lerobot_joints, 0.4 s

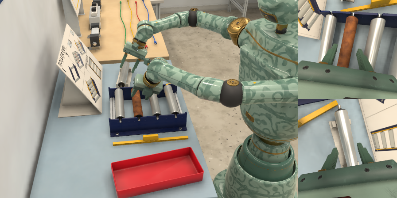R joints 70 79 -60 95 -120 71 -74, 555 -486 72, 50 6 -87, 82 -36 45, 53. L joints 99 -12 -89 50 -106 67 -67, 588 -195 99, 20 -50 -84, -91 23 -35, 53. Torso joints 266. Camera 936 873 879, -28 -77 -58, -94 35 -2
{"right_j1.pos": 69.8, "right_j2.pos": 79.1, "right_j3.pos": -59.8, "right_j4.pos": 95.3, "right_j5.pos": -119.5, "right_j6.pos": 71.1, "right_j7.pos": -73.7, "right_grip.pos": 48, "left_j1.pos": 99.2, "left_j2.pos": -11.7, "left_j3.pos": -89.3, "left_j4.pos": 50.3, "left_j5.pos": -106.1, "left_j6.pos": 67.4, "left_j7.pos": -66.9, "left_grip.pos": 48, "t1.pos": 265.7}

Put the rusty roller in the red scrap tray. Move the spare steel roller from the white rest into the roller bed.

{"right_j1.pos": 71.8, "right_j2.pos": 75.9, "right_j3.pos": -66.2, "right_j4.pos": 89.3, "right_j5.pos": -117.6, "right_j6.pos": 65.0, "right_j7.pos": -74.1, "right_grip.pos": 48, "left_j1.pos": 95.3, "left_j2.pos": -15.3, "left_j3.pos": -89.7, "left_j4.pos": 41.6, "left_j5.pos": -105.4, "left_j6.pos": 64.6, "left_j7.pos": -72.3, "left_grip.pos": 48, "t1.pos": 264.0}
